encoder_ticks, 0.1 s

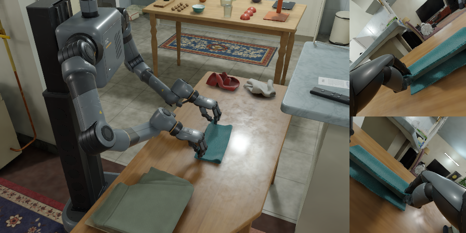R joints 26 50 -78 109 -23 -69 105, 503 -106 753, 32 -5 -95, 94 -12 32, 0, tips 16 39 124, 24 50 125, 6 49 125, -13 48 121. L joints 1 29 -43 103 -25 -44 60, 538 119 755, 34 -6 -94, -93 13 -34, 0, tips 16 -44 121, 25 -59 125, 6 -56 125, -13 -50 121. Torso joints 640. Base. Camera 586 -1157 1657, -15 81 -57, 99 17 -1
2341,2613,1162,3288,1781,1263,3242,0,16,39,124,24,50,125,6,49,125,-13,48,121,2064,2377,1554,3222,1759,1549,2726,0,16,-44,121,25,-59,125,6,-56,125,-13,-50,121,640,0,0,2048

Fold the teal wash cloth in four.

2340,2617,1164,3292,1786,1266,3241,0,21,69,109,22,32,116,6,41,120,-13,49,121,2065,2379,1554,3226,1767,1541,2723,0,20,-65,111,23,-40,117,6,-47,120,-13,-51,121,640,0,0,2048
